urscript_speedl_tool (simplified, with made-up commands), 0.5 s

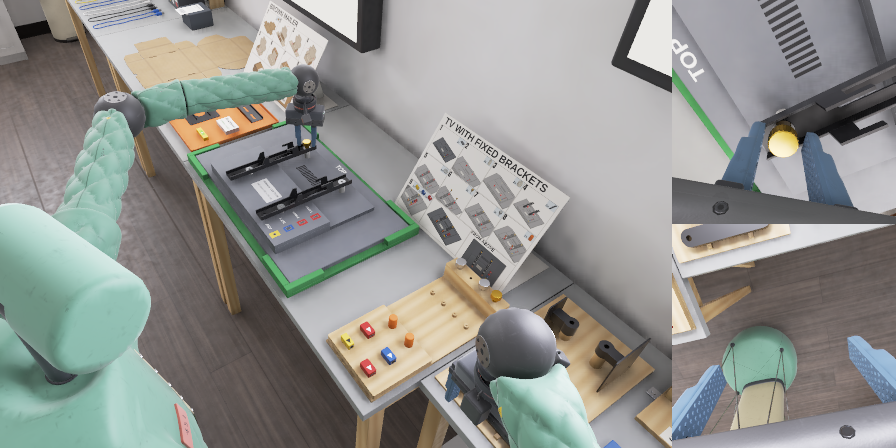R 210 729 335, 0 100 0, 54 0 -84, 110. L -91 928 1332, 0 100 0, -99 0 12, 34. Camera 1019, 0 69 72, 100 0 0

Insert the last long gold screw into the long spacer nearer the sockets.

right: speedl(in_tool([-0.001, 0.000, 0.000, 0.00, 0.00, 0.00]), a=5)
right: rq_move(0)
left: speedl(in_tool([0.054, -0.057, -0.077, 0.00, 0.00, -0.14]), a=5)
left: rq_move(175)
